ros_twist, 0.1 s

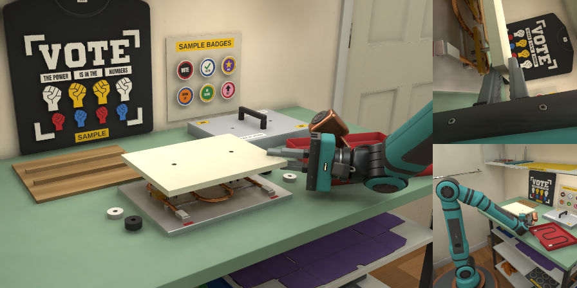R 621 -20 77, 71 71 1, 0 -1 100, 12. Camera -69 590 432, 78 -53 -34, -56 -83 2

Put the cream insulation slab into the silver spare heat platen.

twist: {linear: {x: -0.001, y: -0.001, z: -0.008}, angular: {x: 0.00, y: 0.00, z: 0.00}}
gripper: {position: 0.000}
